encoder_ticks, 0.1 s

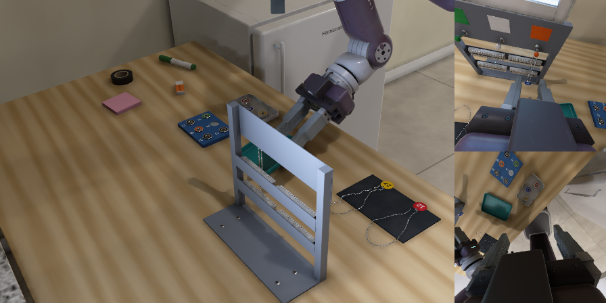R joints -31 25 31 86 0 38 31, 413 27 292, 0 0 -100, 0 -100 0, 94. L joints 10 45 66 89 26 -79 10, 391 344 148, 67 55 -50, 63 -78 -1, 35. Torso joints 841. Camera 396 1153 696, 11 -81 -58, -99 -9 -7
1690,2332,2404,3024,2047,2481,2406,94,2161,2564,2803,3065,2341,1150,2161,35,841

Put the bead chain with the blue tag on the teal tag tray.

1690,2332,2404,3024,2047,2481,2406,94,2180,2572,2784,3048,2327,1175,2143,30,841
